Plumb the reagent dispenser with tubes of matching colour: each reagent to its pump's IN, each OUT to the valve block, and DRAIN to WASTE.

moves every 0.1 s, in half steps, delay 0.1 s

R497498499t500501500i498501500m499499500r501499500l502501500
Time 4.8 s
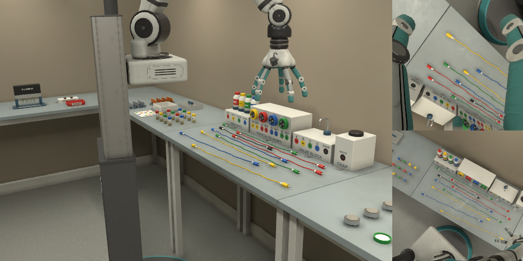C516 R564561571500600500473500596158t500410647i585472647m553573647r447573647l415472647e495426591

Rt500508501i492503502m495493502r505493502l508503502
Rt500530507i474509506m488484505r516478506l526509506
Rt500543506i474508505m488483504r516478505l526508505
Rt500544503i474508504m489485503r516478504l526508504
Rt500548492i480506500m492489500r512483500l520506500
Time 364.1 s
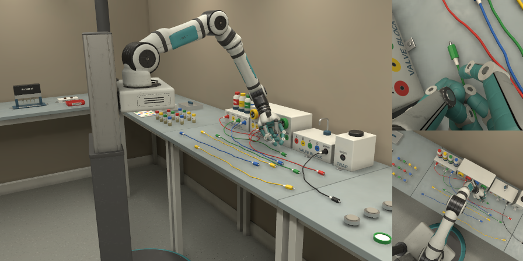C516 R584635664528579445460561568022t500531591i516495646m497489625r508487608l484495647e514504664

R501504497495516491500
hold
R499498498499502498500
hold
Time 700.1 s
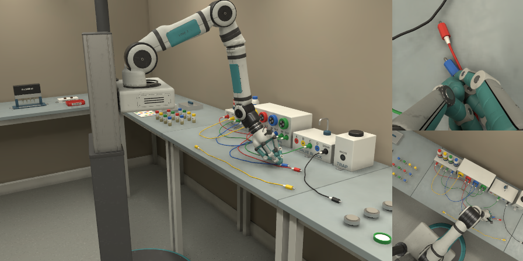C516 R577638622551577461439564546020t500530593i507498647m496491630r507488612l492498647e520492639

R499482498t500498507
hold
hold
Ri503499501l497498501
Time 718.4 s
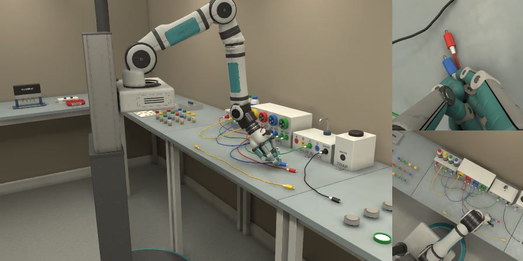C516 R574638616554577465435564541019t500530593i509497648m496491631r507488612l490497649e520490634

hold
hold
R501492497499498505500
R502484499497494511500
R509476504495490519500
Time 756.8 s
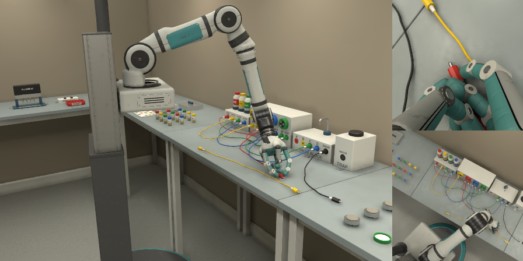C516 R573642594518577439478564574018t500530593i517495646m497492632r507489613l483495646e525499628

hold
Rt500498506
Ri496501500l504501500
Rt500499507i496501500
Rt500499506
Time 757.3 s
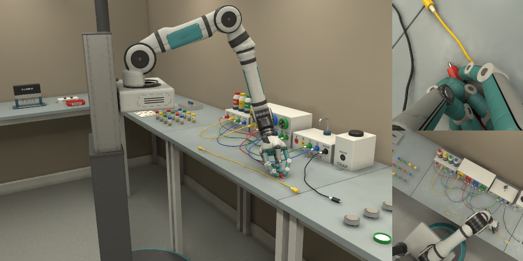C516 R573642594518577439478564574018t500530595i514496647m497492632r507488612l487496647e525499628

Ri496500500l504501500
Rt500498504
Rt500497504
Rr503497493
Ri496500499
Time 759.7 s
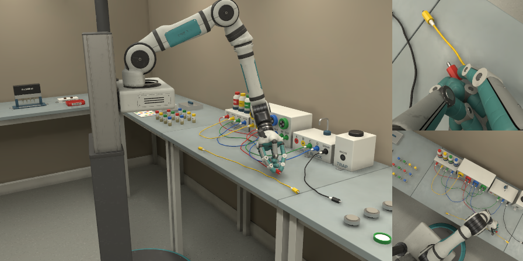C516 R564636592513577437484564575018t500530595i513495650m497492632r507489613l487497650e522492628

R434494495504512507500
R442494509507504512500
R463494524514490515500
R482496536518480519500
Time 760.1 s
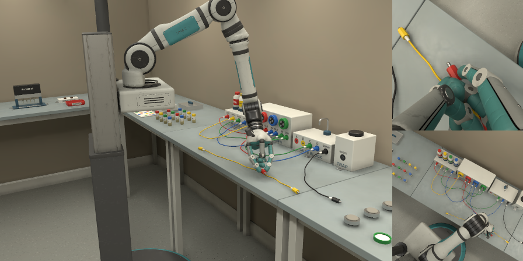C516 R554635595507582443477557579018t500530595i513495650m497492632r507488613l487497650e519487627

R493496544521474520500
R497496546520472518500
R501494544520470514500
R502496543522468513500
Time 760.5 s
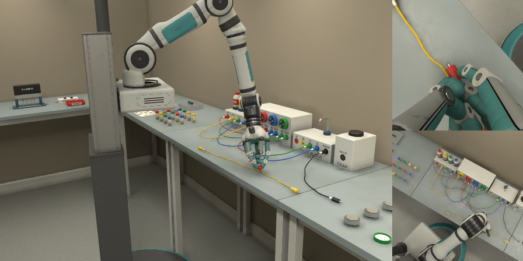C516 R553635604507589455457543579018t500530595i513495650m497492632r506489613l487497650e516483628

R505496544521468511500
R507496543520468509500
R511496542519466505500
R514498543518464503500
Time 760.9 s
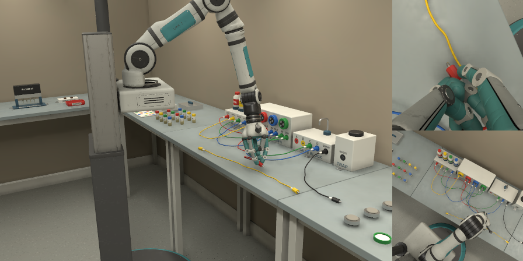C516 R556635615510596473434527570018t500530596i513495650m497492632r507488613l487497650e514479628

R514498543517464501500
R516496542516464500500
R515496540515464498500
R517498541513464495500
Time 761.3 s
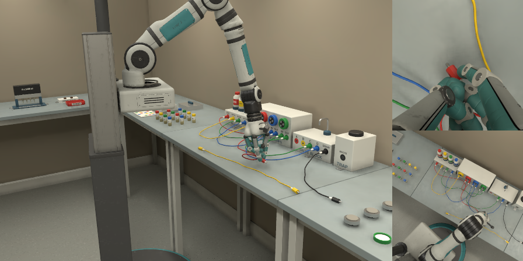C516 R559634624515598485419521555018t500530595i513495650m497492632r506489613l487497650e513478628

R519498540514464492500
R521498539513462490500
R523498538511462491500
R523500538510464489500
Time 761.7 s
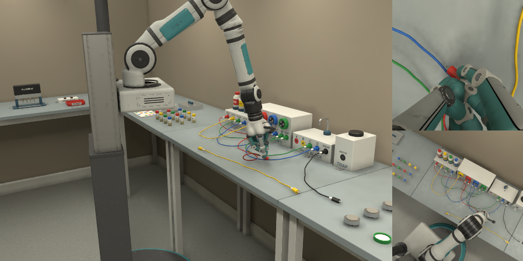C516 R564634633524597499408523532018t500530595i510495649m497492632r506488613l489497648e513478629

R527498537509464488500
R529498536510464485500
R529500536510466485500
R530500535509466483500t500498504
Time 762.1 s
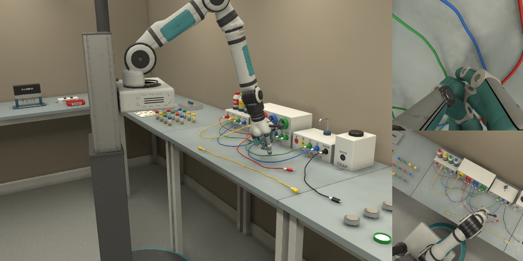C516 R572634643532594514405532507018t500530594i510495649m497492632r506489613l490497648e514480629

R532500534505466481500t500497504
R531500533504466479500
R533502532503468477500
R536504530503468477500t500498505r504498493
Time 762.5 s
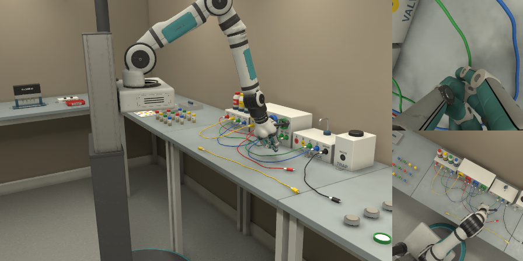C516 R578635649540588524411544487017t500529593i510495649m497492632r507488613l490497648e517484629

R537508527499470475500t500499506
R538510524498472473500
R534510522496474474500t500499506
R532508518496478477500
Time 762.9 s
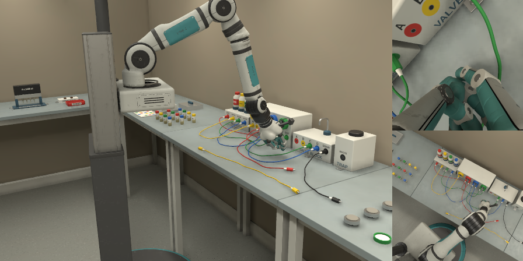C516 R587637655550581532425558469018t500530595i510495649m498492632r507488613l490497648e521491630

R528512516497484483500
R523516514498490489500t500498504
R518518510499496494500
R514516508
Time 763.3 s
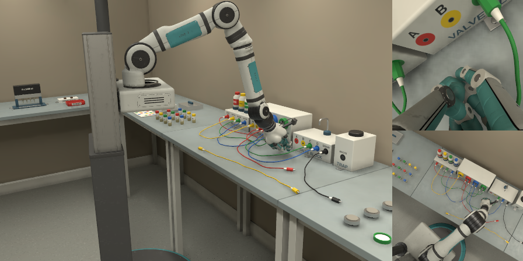C516 R593640658554577534433564462018t500530594i510495649m498492632r507489613l490497648e523496631

hold
Rt500498505
R499498498t500498506
hold
Ri504500500l497499500
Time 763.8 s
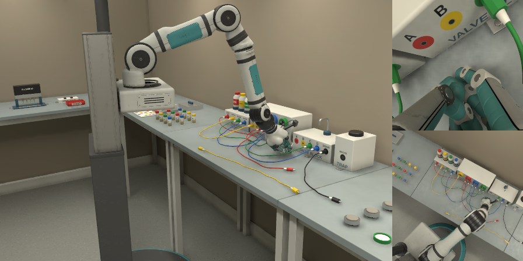C516 R594642659554577534434564462018t500529595i510495649m498492632r507488613l490497648e524498632

hold
hold
Rt500498504i504499500l497499500
Ri504499500l497499500
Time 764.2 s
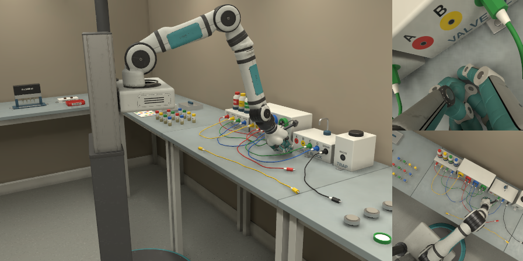C516 R594642659554577534434564462018t500530594i513495648m498492632r507489613l487496648e524498632

Rl497499500
Ri503499500l497499500
Rt500498505i501500499
Rt500499506i500500499l499499499
Ri499501499l500500499
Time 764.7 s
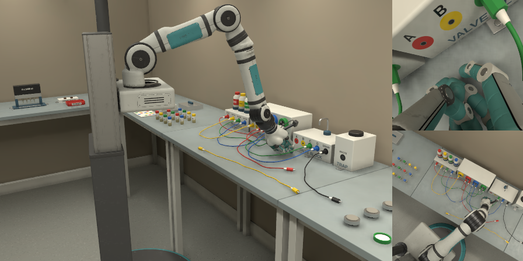C516 R594642659554577534434564462018t500530595i516495647m498492632r507488613l484495647e524498632

Rt500499506
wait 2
R491482493501506506500r506494482
R483464487505512516500
R480452470507522524500r506494482
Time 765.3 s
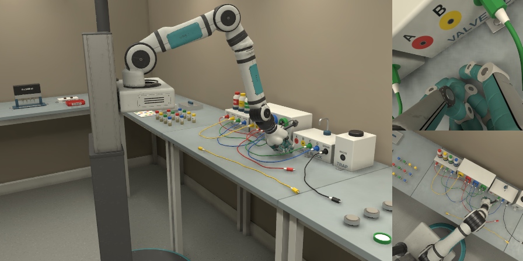C516 R592638658552579533429561465018t500530594i516495647m498492632r507489612l484495647e522494631

R479454450506534529500r506494482
R489468427500544528500
R498484410494550525500r505494482
R500492402492554521500
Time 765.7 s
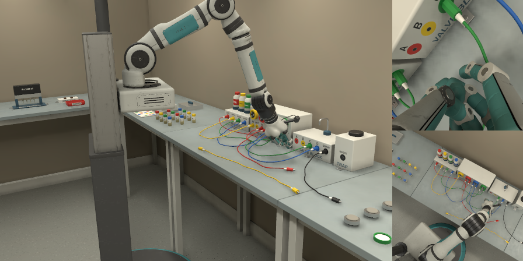C516 R589632646544587522413548487019t500530594i516495647m497492632r507489611l484495647e518485627

R502492401491556517500
R502494401489556513500
R503494403488558512500
R504492405486558508500
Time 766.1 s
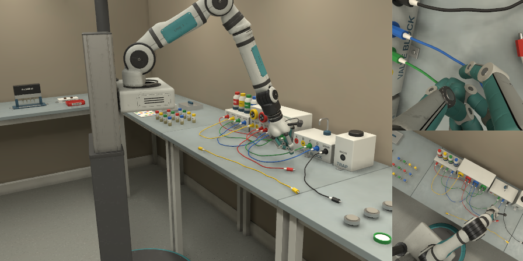C516 R589631625538593500409537521019t500530593i516495647m497492632r507489611l484495647e517483622

R504492405485558502500
R503494407482556497500
R502498410482554492500
R502500413480550486500
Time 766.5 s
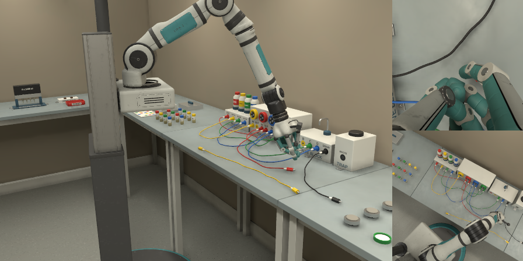C516 R590630602531591472428542555019t500530594i516495647m497492632r507488611l484495647e518485619

R502506417478548483500
R507516433479540480500
R510530450482532481500
R508534467487522482500
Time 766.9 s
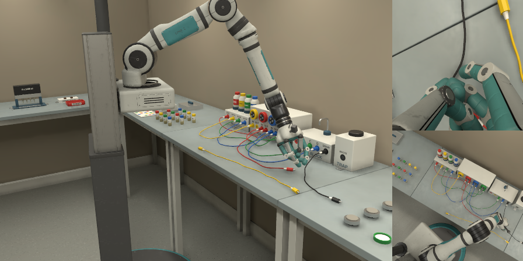C516 R591633586531581451452558566019t500530593i516495647m497492632r507489611l484495647e522493618

R507530480489514486500
R504518491
hold
hold
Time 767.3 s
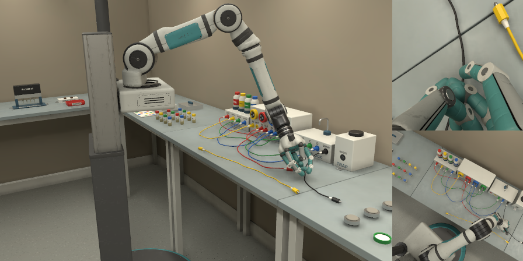C516 R593637583533577445460564566019t500531593i516495647m497492632r507489611l484495647e525498618

hold
hold
hold
R498498501
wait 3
R500514500
